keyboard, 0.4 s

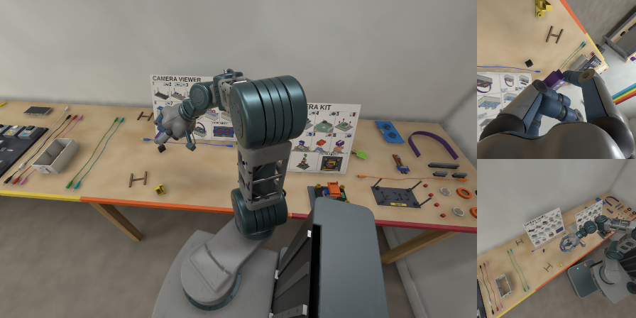R -262 488 516, -69 70 18, -67 -72 18, 0, tips 0 20 129, 27 0 161, 0 -19 96, -27 0 161. Base. Head -74 50. Camera 749, 0 77 64, 100 0 0

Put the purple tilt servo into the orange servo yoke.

B -16 -1 7.4
